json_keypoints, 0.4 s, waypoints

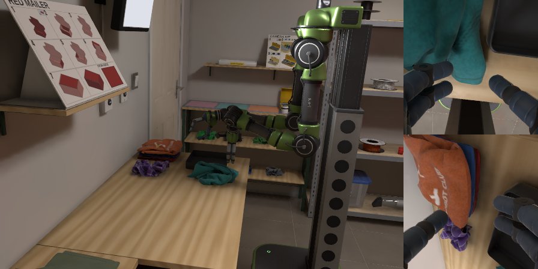R 612 -172 132, 63 30 -72, -71 -15 -69, 46, tips 0 -32 145, 12 31 146, -12 31 146. L 389 66 88, 1 0 -100, 5 -100 0, 36, tips 0 28 145, 12 -26 146, -12 -26 147. Base. Camera 251 1793 678, 16 -95 -27, -98 -18 4
{"right": {"points": [536.6, -207.5, 217.7, 635.6, -166.6, 154.2, 588.3, -176.6, 108.8], "thumb": [0.0, -32.3, 145.1], "index": [11.5, 30.8, 146.2], "middle": [-11.5, 31.4, 146.2]}, "left": {"points": [387.9, 65.9, 207.8, 390.0, 38.1, 87.7, 387.1, 94.3, 87.8], "thumb": [0.0, 27.5, 145.5], "index": [11.5, -25.9, 146.2], "middle": [-11.5, -25.9, 146.6]}, "base": [0.0, 0.0, 0.000]}

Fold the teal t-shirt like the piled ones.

{"right": {"points": [536.7, -207.7, 217.7, 635.8, -166.8, 154.3, 588.3, -176.8, 108.6], "thumb": [0.0, -33.1, 145.0], "index": [11.5, 31.0, 146.1], "middle": [-11.5, 31.5, 146.1]}, "left": {"points": [375.1, 61.9, 192.0, 376.4, 33.8, 71.9, 373.5, 90.5, 72.0], "thumb": [0.0, 27.8, 145.5], "index": [11.5, -26.3, 146.3], "middle": [-11.5, -26.0, 146.4]}, "base": [0.1, 0.0, 0.000]}
